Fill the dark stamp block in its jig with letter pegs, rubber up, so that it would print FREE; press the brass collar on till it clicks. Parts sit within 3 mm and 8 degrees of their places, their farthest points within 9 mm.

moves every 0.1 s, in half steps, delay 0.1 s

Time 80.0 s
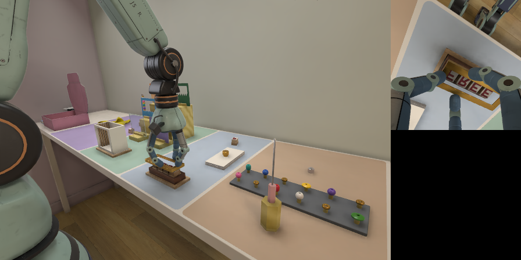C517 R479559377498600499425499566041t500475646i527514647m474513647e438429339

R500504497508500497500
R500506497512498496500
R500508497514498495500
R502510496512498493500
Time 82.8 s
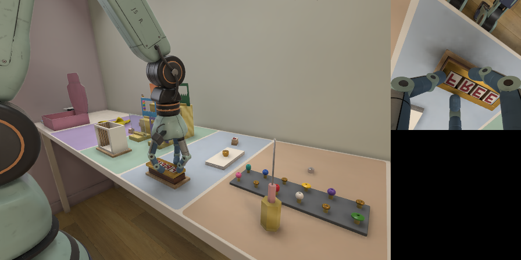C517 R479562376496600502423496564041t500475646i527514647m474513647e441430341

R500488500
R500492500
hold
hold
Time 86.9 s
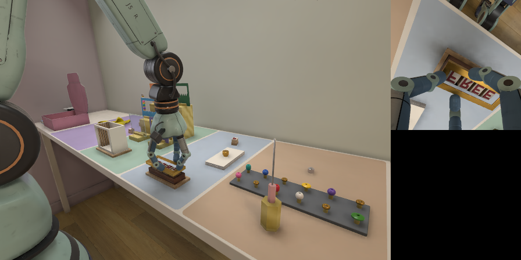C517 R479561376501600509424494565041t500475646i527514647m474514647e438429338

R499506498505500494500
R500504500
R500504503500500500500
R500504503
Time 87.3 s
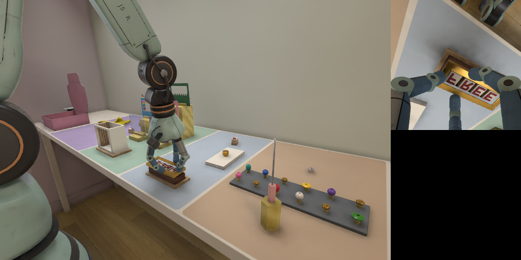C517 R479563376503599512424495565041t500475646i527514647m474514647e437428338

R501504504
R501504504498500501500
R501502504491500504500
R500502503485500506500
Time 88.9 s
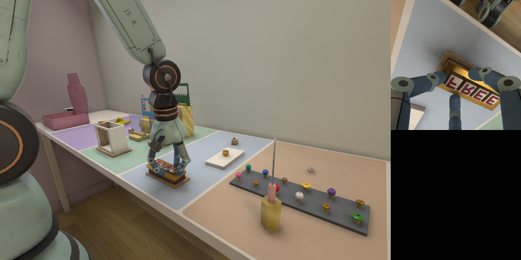C517 R479564375500599511424493565041t500475646i527514647m473514647e440429339

R500500503
R499500506
R499500506
hold
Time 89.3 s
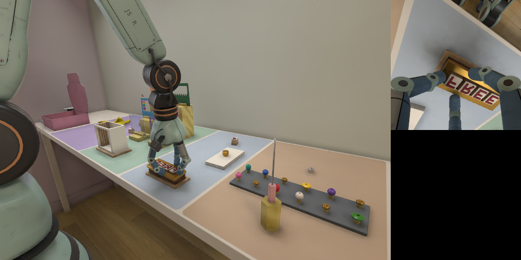C517 R479564376500599511424493565041t500474646i527513647m474513647e440429340

R500502503
R500504503
R498504504497500502500
R500504503491500504500
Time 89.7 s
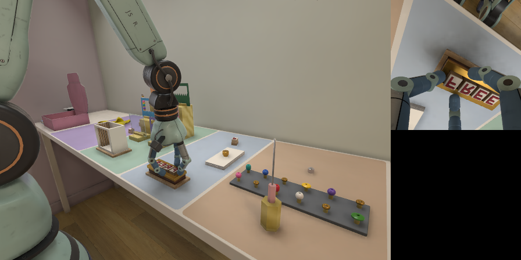C517 R479565376500600509424494565041t500474646i527512647m474512647e441430340

R500504503489500506500
R501502502489500506500
R501502502
hold
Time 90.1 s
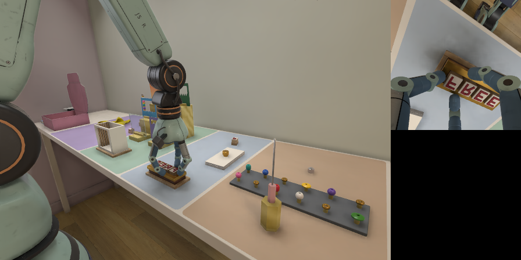C517 R479565376497600502424496565041t500474646i527513647m474513647e443431342

hold
R498506501499502496500
R495512504497506492500
R495516504
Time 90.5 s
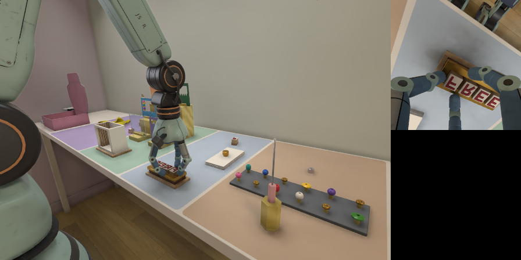C517 R479566377500600501426499567041t500474646i528512647m474513647e442431343

R498522501
R500524500
R498528501
R497530502
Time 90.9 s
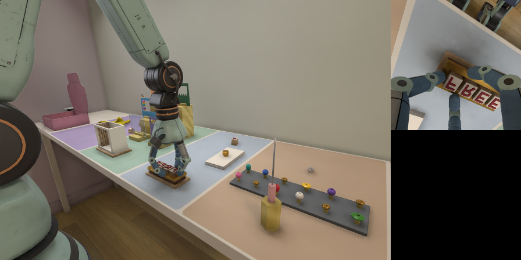C517 R479566377500600501426500567041t500474645i528511646m474512647e443431343

R497532502
hold
R497530502
R497524502
R497518502
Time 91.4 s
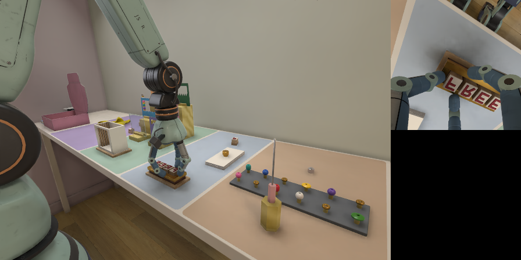C517 R479566377501600501426500567041t500474645i528511646m474512646e443431343

R497512502
R498506501
R498502501
R497498502
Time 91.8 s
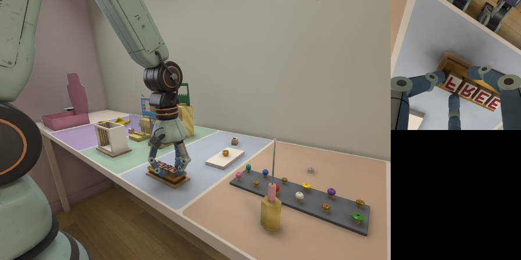C517 R479566377501600500426500567041t500474646i528511646m474512647e442431343

R497496502
R498494501
R498496501
hold
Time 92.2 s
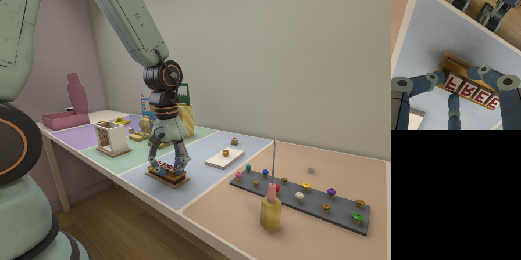C517 R479565377501600501426500567040t500474646i528511647m474511647e442431342

hold
R500506500504498505500
R502512499505496506500
R500516500
R498522501
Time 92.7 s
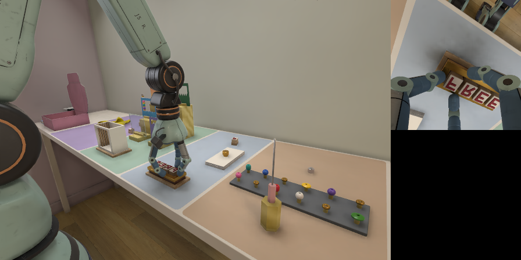C517 R479566376498600502425497566040t500474645i528512647m474512647e443431343

R500528503
R500532503
R498536504
R498538504
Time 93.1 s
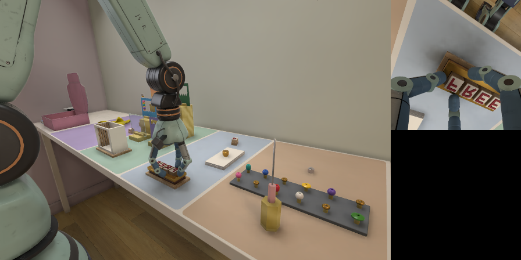C517 R480566376499600502425498566040t500475644i528512646m473512647e443431343

hold
R496536505
R495530504
R495522504
R497512502
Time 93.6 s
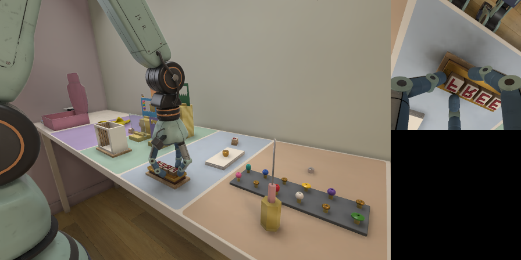C517 R480566376499600502425498566040t500475644i528512646m473512646e443431343

R497504502
R497500502
R497496502
R497496502
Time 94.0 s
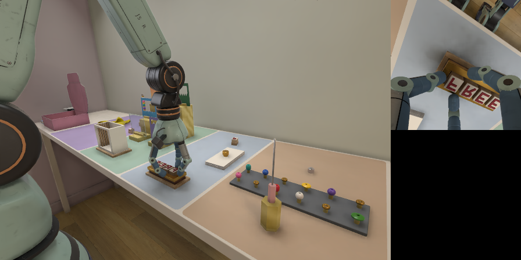C517 R479566376498600502425497566040t500475645i527511647m473511647e443431343

R498494504
hold
hold
hold
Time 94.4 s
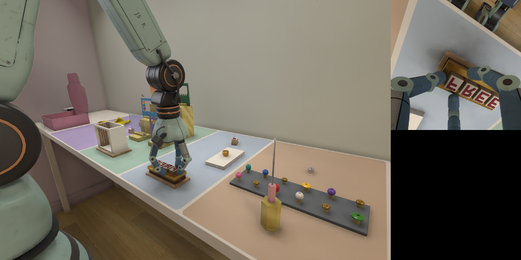C517 R480565376498600502425498566040t500475645i527511647m474511647e442431342

R497508500504498505500
R499516498506496505500
R500520500
R498528501
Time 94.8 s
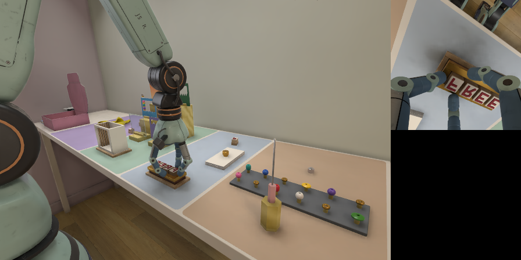C517 R480566376497600504424495565040t500476645i527512647m473511647e443431343

R497534502
R497540502
R495544504
R494546505
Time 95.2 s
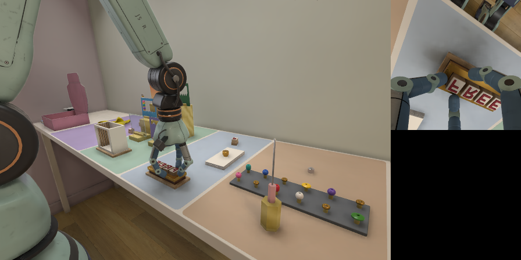C517 R480566376498600504424495565039t500478643i527513646m473513646e444431343

R502500503500500500500
R502500503
hold
hold
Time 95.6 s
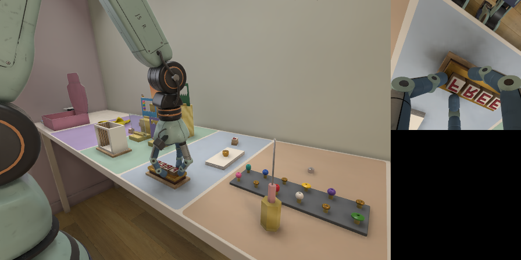C517 R480566376498600504424496565038t500478644i528513647m474512647e443431343

hold
R501502502t500507497i480492492m519493492
R501498502t500498500i490498496m509498496
Rt500486502i503505499m496506499
R501498502t500481502i509509500m490509500
Rt500479502i510510500m489511500
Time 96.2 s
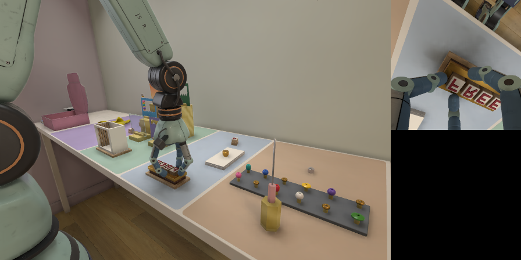C517 R480566376498600504424496565044t500471645i528514646m473513646e443431342

Rt500490501m491506501
Rt500497500i503502500m497502500
R500498500t500495500i505503500m494503500
R499490498
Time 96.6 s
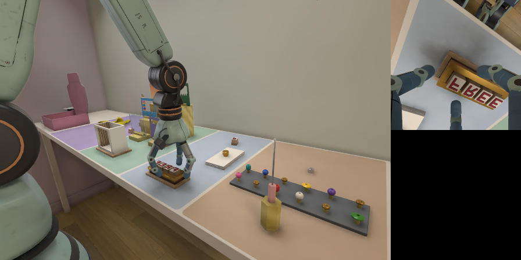C517 R481566376498600504424495565070t500457647i537522646m463521647e443431342

R499478498
R498458501504504502500
R501444504510512507500
R504446505524528519500
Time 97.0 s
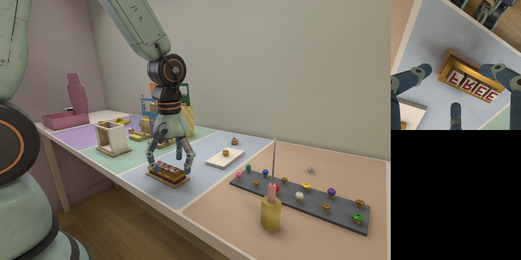C517 R480559376497600507426493567079t500452646i541524646m459524646e437428337

R507454510539544528500
R514460515545554534500
R518462514546560538500
R522462513546562541500
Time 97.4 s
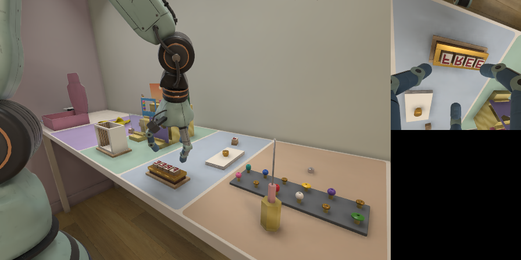C517 R482548379483591537458459581079t500452646i541524646m459524646e436428335

R523464510546558541500
R522468509540548537500
R518474507533536530500
R511482504521524522500
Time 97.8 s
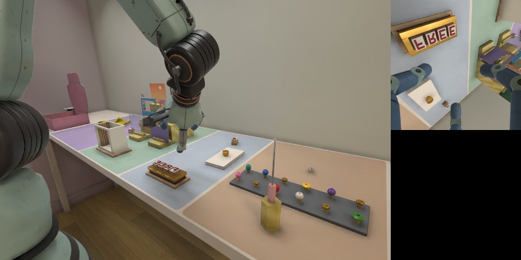C517 R487540382481569570506430571079t500452646i541524646m459524646e443429335

R507490502514514515500
R503496500506506505500
hold
R500500500500500500500
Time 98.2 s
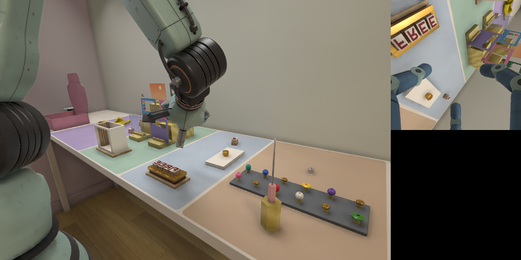C517 R488538383483561577519425563079t500452646i541524646m459524646e446430335

hold
hold
hold
hold
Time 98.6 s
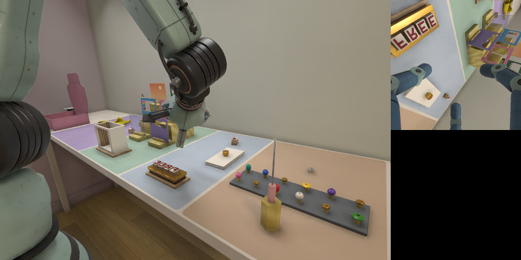C517 R488538383483561577519425564079t500452646i541524646m459524646e446430335

hold
hold
hold
hold
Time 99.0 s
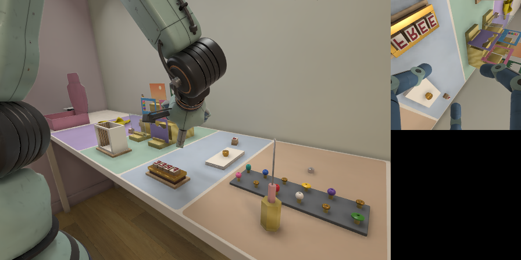C517 R488538383483561577519425564079t500452646i541524646m459524646e446430335

done
